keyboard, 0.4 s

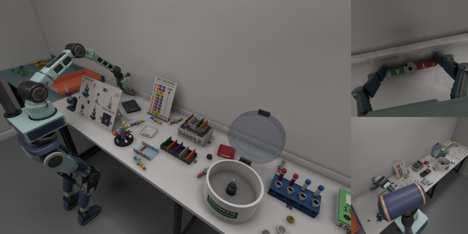R -413 857 1561, 21 92 33, 84 0 -54, 126. Base. Camera 1687, 1 58 81, 100 -2 0

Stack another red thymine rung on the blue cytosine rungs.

> a6 r25 s2 x10
